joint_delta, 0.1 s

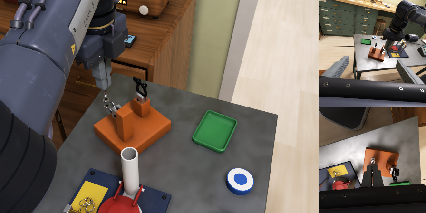R joints 53 51 93 107 -64 97 -67, 408 -225 152, 0 0 -100, 87 49 0, 2. L joints -9 -2 -7 115 51 54 92, 408 77 315, 31 -85 -43, -89 -41 16, 110. Torso joints 455. Camera 267 -667 555, 36 60 -72, 87 -49 3

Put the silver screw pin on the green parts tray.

R514485509500510484549498 L500500500500500500500500
